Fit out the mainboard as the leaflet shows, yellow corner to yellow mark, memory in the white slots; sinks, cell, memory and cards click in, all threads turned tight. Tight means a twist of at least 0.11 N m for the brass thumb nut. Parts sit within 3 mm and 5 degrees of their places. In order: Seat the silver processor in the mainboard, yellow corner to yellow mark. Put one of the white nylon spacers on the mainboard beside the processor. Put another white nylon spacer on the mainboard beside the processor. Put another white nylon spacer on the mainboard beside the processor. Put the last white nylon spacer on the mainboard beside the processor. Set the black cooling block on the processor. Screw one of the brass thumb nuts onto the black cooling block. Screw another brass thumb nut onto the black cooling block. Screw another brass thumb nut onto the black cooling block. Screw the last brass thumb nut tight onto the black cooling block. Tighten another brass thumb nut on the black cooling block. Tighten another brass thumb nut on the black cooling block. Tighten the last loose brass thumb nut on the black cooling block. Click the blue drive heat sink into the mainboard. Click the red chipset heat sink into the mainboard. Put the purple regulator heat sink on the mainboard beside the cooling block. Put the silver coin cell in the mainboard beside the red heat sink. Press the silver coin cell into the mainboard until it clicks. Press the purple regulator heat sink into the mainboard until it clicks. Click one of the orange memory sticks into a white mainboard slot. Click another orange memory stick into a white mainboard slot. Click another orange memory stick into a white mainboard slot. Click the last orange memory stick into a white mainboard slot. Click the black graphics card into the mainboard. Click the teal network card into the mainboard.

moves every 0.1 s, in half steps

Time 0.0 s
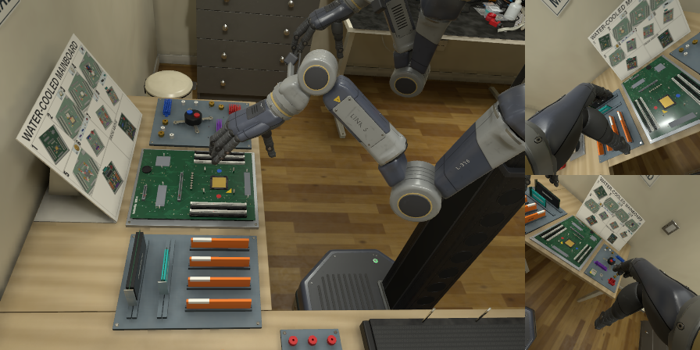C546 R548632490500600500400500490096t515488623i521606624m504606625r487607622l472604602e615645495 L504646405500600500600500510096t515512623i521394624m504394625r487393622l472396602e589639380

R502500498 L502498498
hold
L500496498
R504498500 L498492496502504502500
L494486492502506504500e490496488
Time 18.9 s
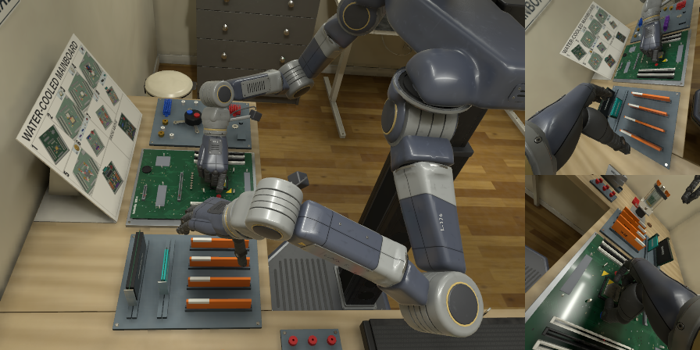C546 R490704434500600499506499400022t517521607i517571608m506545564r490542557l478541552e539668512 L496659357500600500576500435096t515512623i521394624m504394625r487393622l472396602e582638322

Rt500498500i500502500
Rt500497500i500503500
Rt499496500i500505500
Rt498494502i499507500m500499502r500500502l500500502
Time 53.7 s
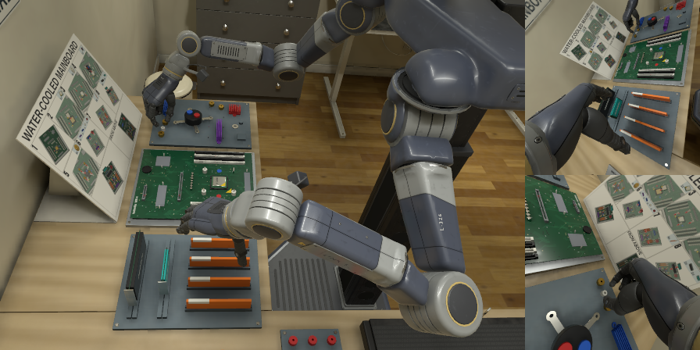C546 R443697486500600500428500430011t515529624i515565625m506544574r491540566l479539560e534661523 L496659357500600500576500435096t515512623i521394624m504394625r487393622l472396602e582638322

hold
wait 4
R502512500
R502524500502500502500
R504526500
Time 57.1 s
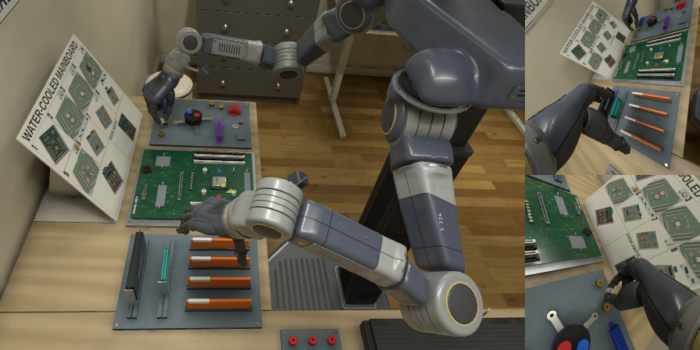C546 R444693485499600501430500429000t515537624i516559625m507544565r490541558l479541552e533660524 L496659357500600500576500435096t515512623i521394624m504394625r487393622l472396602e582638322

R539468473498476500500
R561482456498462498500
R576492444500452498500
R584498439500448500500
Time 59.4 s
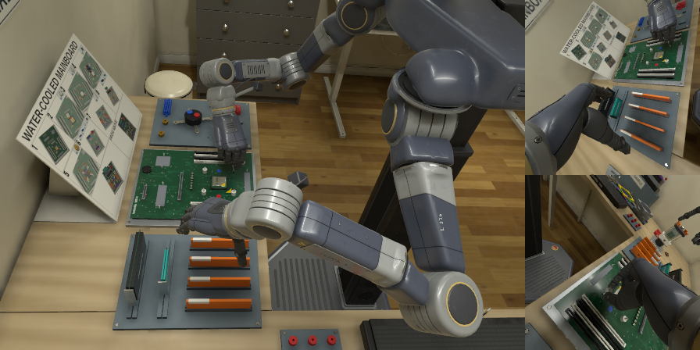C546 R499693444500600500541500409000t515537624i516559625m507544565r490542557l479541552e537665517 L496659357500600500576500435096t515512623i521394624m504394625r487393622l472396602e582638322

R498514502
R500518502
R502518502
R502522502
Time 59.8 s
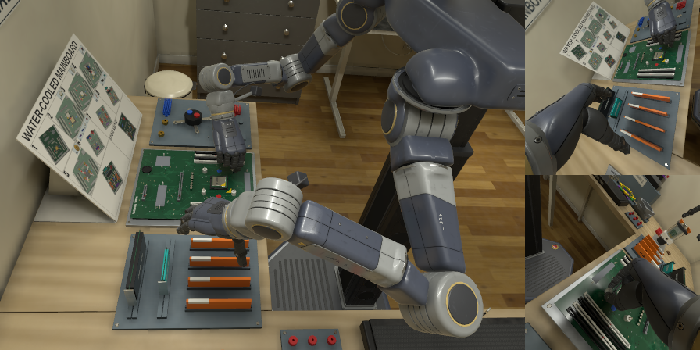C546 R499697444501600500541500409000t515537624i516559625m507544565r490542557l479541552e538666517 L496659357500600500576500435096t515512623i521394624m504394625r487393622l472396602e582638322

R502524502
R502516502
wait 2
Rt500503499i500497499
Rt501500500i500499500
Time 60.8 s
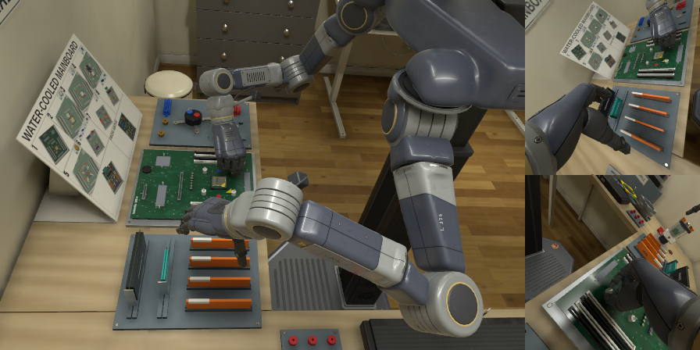C546 R499700445501600500541500409003t515534624i516561625m507544565r490542557l479541552e540666516 L496659357500600500576500435096t515512623i521394624m504394625r487393622l472396602e582638322

Rt500492500i499507500m500501504r500500503l500499502
Rt500493500i499507500m500500504r500500504l501497503
Rt500495500m499500504r500501503l501498503
Rt500498500i500501500m499499506r500498506l500499505
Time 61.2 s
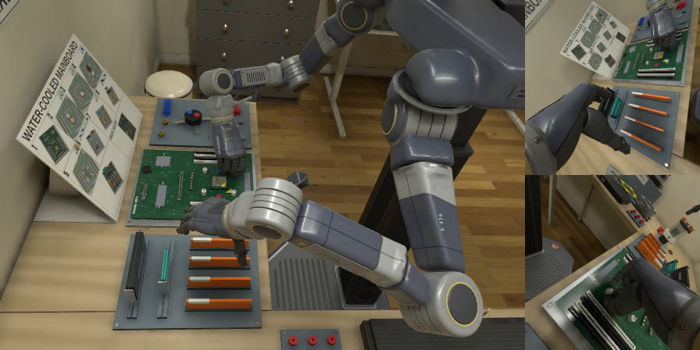C546 R499700445501600500541500409015t515527624i515568625m507544569r490542561l479539556e540666516 L496659357500600500576500435096t515512623i521394624m504394625r487393622l472396602e582638322

Rt500505500i500498500m500499504r500498504
Rt501510499i501494499m500500499r500499500l500501500
R502490500m500500497r500500497l501501497
R502474500t500505499i500495499m500500497
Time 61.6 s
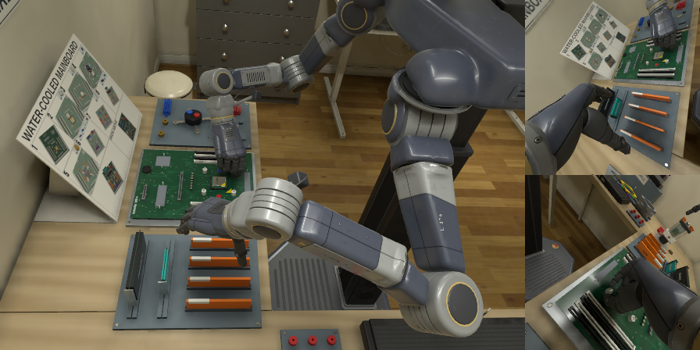C546 R499699444501600500541500409005t516534623i516564624m506543571r490541563l478539557e539666516 L496659357500600500576500435096t515512623i521394624m504394625r487393622l472396602e582638322

R500462502t499494501i499502501m500500502r500500502l500500502
R502460502m500499503r500499503l500499502
R502468502m500500502r500500502l500500502
Rm500500502r500500501l501500501
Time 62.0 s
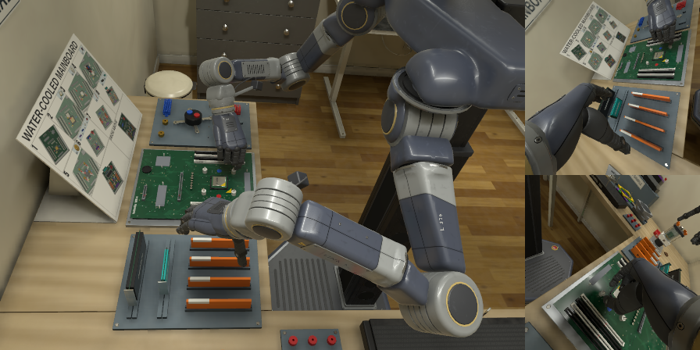C546 R499691444500600500541500409010t515529624i515566625m506543572r490540565l478539558e536665517 L496659357500600500576500435096t515512623i521394624m504394625r487393622l472396602e582638322

Rm500501502
hold
hold
Rt500499500i500502501m500500501
Rt500491502i500512502m499500510
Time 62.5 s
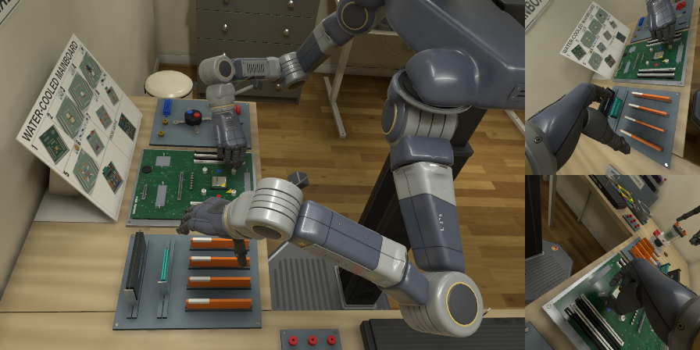C546 R499691444500600500541500409013t515528625i515568626m506543575r490540566l479539559e536665517 L496659357500600500576500435096t515512623i521394624m504394625r487393622l472396602e582638322

Rt500479502i503523502m498514534
Rt500467499i507531499m498542546
Rt501472498i507521499m500554537
Ri505515497m502541515
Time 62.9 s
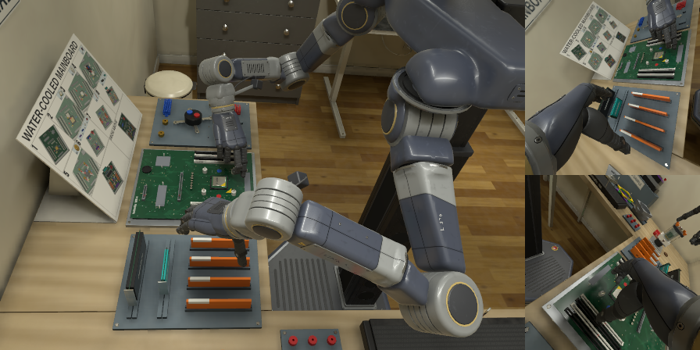C546 R499691444501600500541500409086t515494625i522600626m505589626r490540566l479539559e536665517 L496659357500600500576500435096t515512623i521394624m504394625r487393622l472396602e582638322

Rt500491498m502520502
Ri501505498m501512499
hold
Ri501501500m500505500
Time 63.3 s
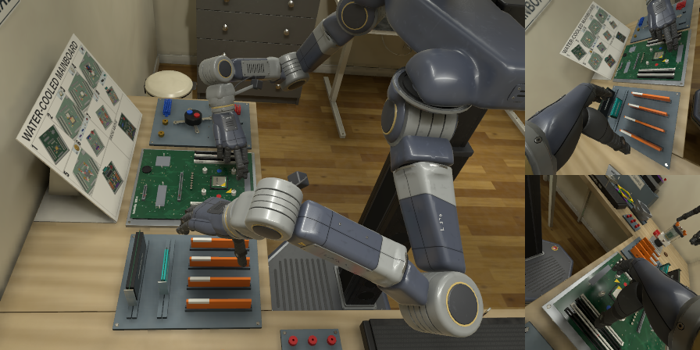C546 R499691444501600500541500409096t515488623i523606624m506605625r490540566l479539559e536665517 L496659357500600500576500435096t515512623i521394624m504394625r487393622l472396602e582638322

R498496508500504500500t500509501i500488501m500489500
R491494520500510500500t500512501i500484501
R477494541498520502500t500514501i500487500m500488500
R462496565498534502500t500512500m500489500
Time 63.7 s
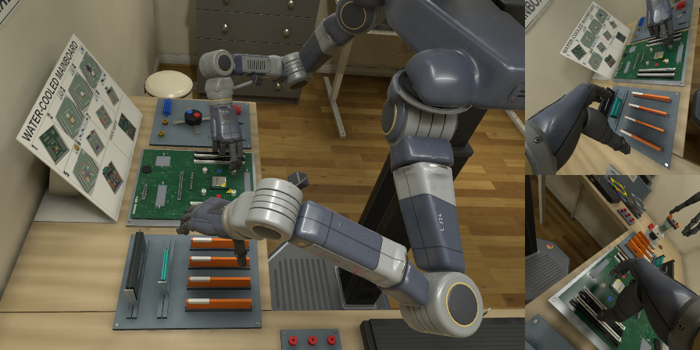C546 R495690451500600500530500405074t515502625i524590625m506592625r490540566l479539559e539665519 L496659357500600500576500435096t515512623i521394624m504394625r487393622l472396602e582638322

R452498579500544500500t500505500i500495500m500495500e533504523
R449500586500546500500t500504500m500495500
R449500586500544500500t500507500i500495500
R450500584500544500500t500502500i500499500
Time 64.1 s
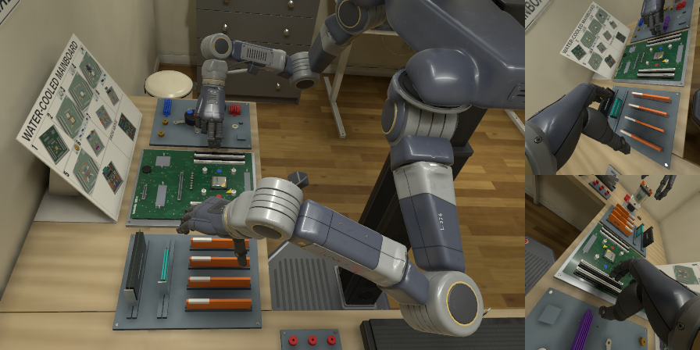C546 R483690469500600499496499400061t515510625i524585625m506586625r490540566l479539559e546666523 L496659357500600500576500435096t515512623i521394624m504394625r487393622l472396602e582638322

R450498582502546500500t500508499i500495500m500495499r500500499
R450498582502546500500t500498500i500501500m500499500r500500501
R450500584502546500500m500501500
R450500584500544500500e505492518
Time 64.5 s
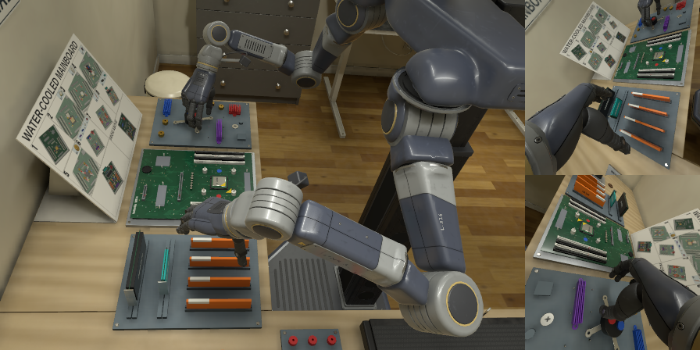C546 R472690487501600500461500408061t515509624i524585625m506585625r490540566l479539559e549666525 L496659357500600500576500435096t515512623i521394624m504394625r487393622l472396602e582638322

R454502577500540502500
R462508565500534502500
R475514543500524500500
R491516518
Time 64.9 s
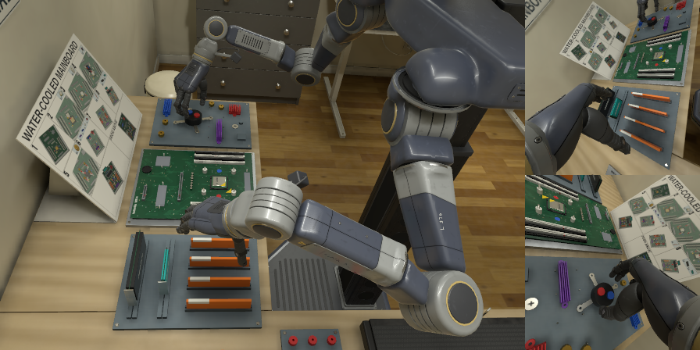C546 R465693499501600499442500419062t515508624i524585625m506585625r490540567l479539559e549665527 L496659357500600500576500435096t515512623i521394624m504394625r487393622l472396602e582638322

R500514502502502502500
hold
R502500500
R502498502500500500500
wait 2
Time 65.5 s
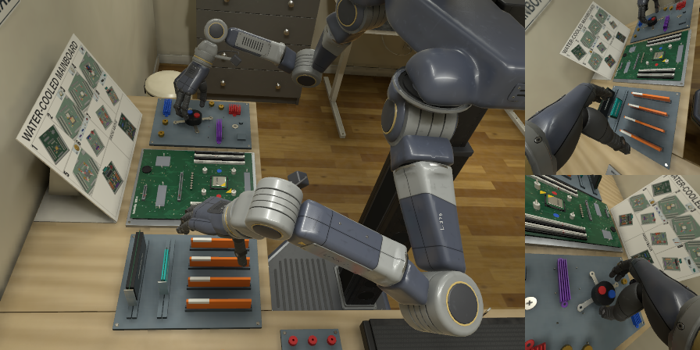C546 R464694499500600500441500419062t515508624i524585625m506585625r490540567l479539559e550666526 L496659357500600500576500435096t515512623i521394624m504394625r487393622l472396602e582638322

hold
hold
R502512500
R502524500
R502526500
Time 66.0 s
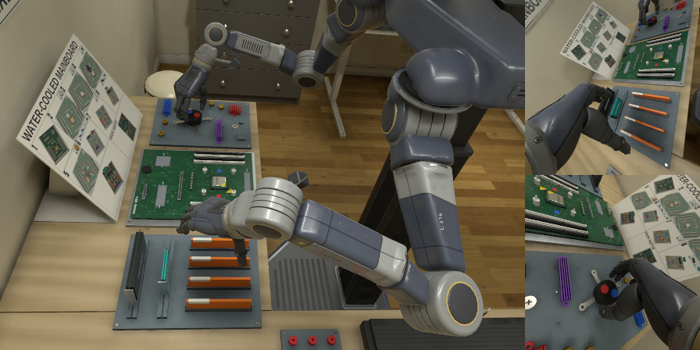C546 R464698499500600500442500419062t515508624i524585625m506585625r490540567l479539559e550667525 L496659357500600500576500435096t515512623i521394624m504394625r487393622l472396602e582638322

R500520500
R502510500
hold
hold
Rt500504500i500495500m500496500
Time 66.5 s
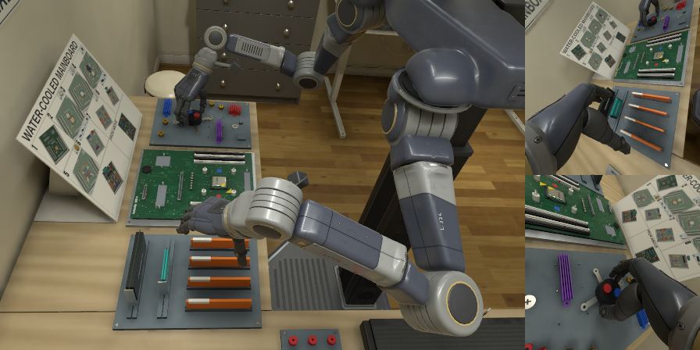C546 R464700499500600500442500419062t515508624i524585625m506585625r490540567l479539559e551667525 L496659357500600500576500435096t515512623i521394624m504394625r487393622l472396602e582638322

Rt500505500i500494500m500495500
Rm500495500
Rt500504500i500495500m500495500
Rt500504500i500495500m500495500
Rt500504500i500495500m501500500
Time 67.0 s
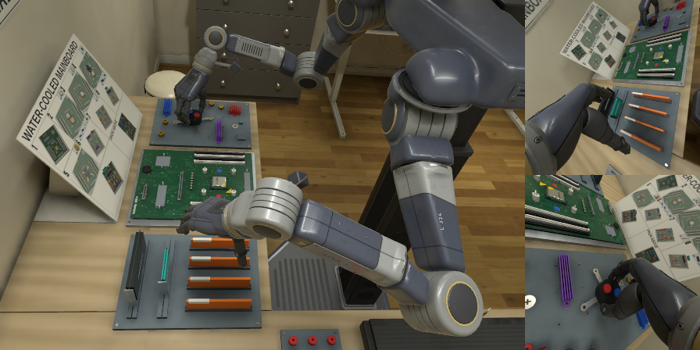C546 R464700499500600500442500419050t515513625i524578625m506578625r490540567l479539559e551667525 L496659357500600500576500435096t515512623i521394624m504394625r487393622l472396602e582638322

R502500502t500506499i500498500m500498499r500500499
Rt501517497i499494499m500493498r500500497l500501498
Rt502527494i499488498m499487497l500500497
Rt502528494i499486498m499486497r500500497l501500497
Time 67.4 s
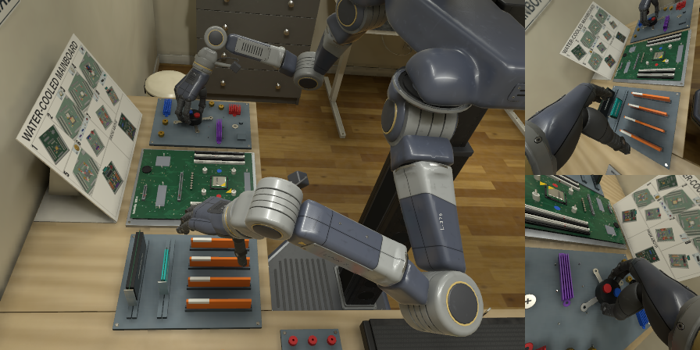C546 R465700499500600500442500419047t515516624i524577625m506578625r490540564l479539557e551667525 L496659357500600500576500435096t515512623i521394624m504394625r487393622l472396602e582638322

Rt502529493i499484497m500485496r500500497l501501498
Rr500500497l501501498
Rr500500497l500500498
Ri498486497r500500497l500500498
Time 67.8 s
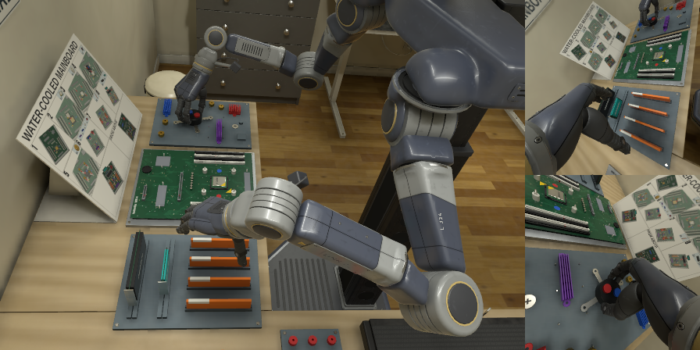C546 R464700499500600500442500419046t515516624i525576625m506577625r490540560l479540554e551667525 L496659357500600500576500435096t515512623i521394624m504394625r487393622l472396602e582638322

hold
R502496500t503529493r500501497l500501498
R502486500
R500474502
R500458502r500501499l500501499
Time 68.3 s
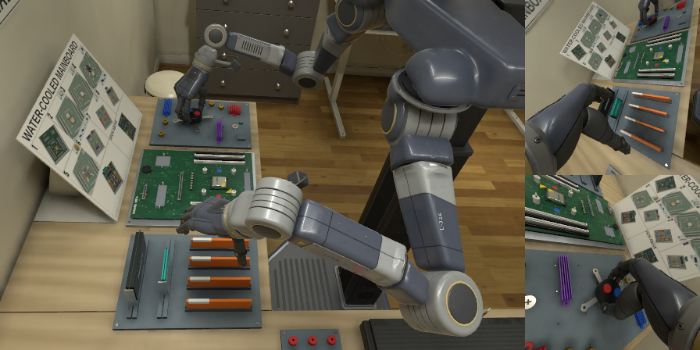C546 R464697499500600500442500419046t515516624i524576625m506577625r490541557l479541552e551667525 L496659357500600500576500435096t515512623i521394624m504394625r487393622l472396602e582638322

R504446496500502500500
R511452478500510500500
R521468453500522500500r499501499e514512484
R532484427500532500500e529526463
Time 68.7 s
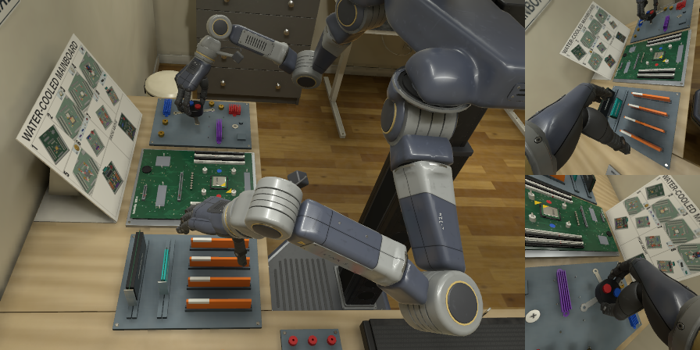C546 R466688494500600500435500424046t515516624i524576625m506577625r490542556l478542551e551667525 L496659357500600500576500435096t515512623i521394624m504394625r487393622l472396602e582638322

R537492411500540500500
R539496403500544500500
R539498403500546500500
R539498405500546500500
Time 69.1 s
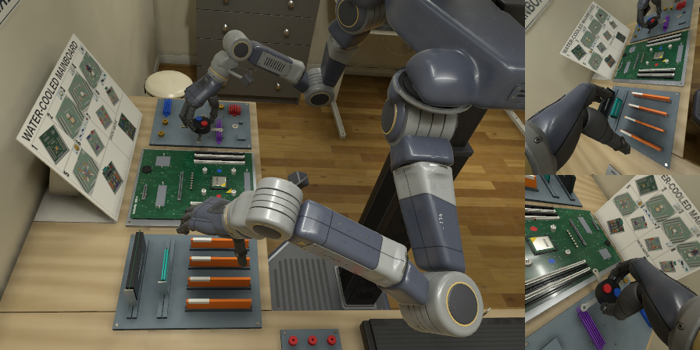C546 R475688474500600500414501449046t515516624i524576625m506577625r490542556l478542551e559674511 L496659357500600500576500435096t515512623i521394624m504394625r487393622l472396602e582638322

R539496405500546502500
R539496407500546502500
R539498407500544500500
R539500407500544498500
